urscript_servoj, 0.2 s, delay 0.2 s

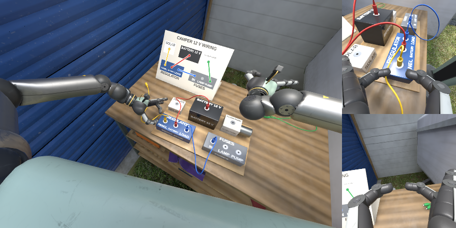R joints 83 52 -100 124 -30 -94 -136, 639 -257 296, 92 -36 -17, -37 -93 -4, 24, tips 0 -21 129, 23 101 131, 0 20 130, -23 102 129. L joints 69 61 -98 96 -33 36 127, 481 156 84, -5 -84 -54, -100 6 1, 29, tips 0 22 129, 23 -103 129, 0 -25 131, -23 -103 129. Torso joints 804. Base. Head 13 56. Camera 124 16 678, 54 12 -83, 22 -98 0
servoj([1.4546, 0.9003, -1.7530, 2.1646, -0.5291, -1.6352, -2.3737]) # right
rq_move(207) # right
set_thumb([0.000, -0.021, 0.129]) # right
set_index([0.023, 0.101, 0.131]) # right
set_middle([0.000, 0.020, 0.130]) # right
set_ring([-0.023, 0.102, 0.129]) # right
servoj([1.1970, 1.0572, -1.7137, 1.6796, -0.5744, 0.6264, 2.2180]) # left
rq_move(196) # left
set_thumb([0.000, 0.022, 0.129]) # left
set_index([0.023, -0.103, 0.129]) # left
set_middle([0.000, -0.025, 0.131]) # left
set_ring([-0.023, -0.103, 0.129]) # left
set_torso([0.804])
set_base([0.000, 0.000, 0.0000])
set_head([0.2229, 0.9788])

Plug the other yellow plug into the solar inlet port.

servoj([1.4549, 0.9006, -1.7529, 2.1641, -0.5289, -1.6342, -2.3732]) # right
set_thumb([0.000, -0.022, 0.129]) # right
set_index([0.023, 0.104, 0.128]) # right
set_ring([-0.023, 0.102, 0.130]) # right
servoj([1.3357, 1.0960, -1.7472, 1.5561, -0.7278, 0.6822, 2.0104]) # left
rq_move(208) # left
set_thumb([0.000, 0.021, 0.130]) # left
set_middle([0.000, -0.020, 0.131]) # left
set_base([0.000, 0.000, -0.0006])
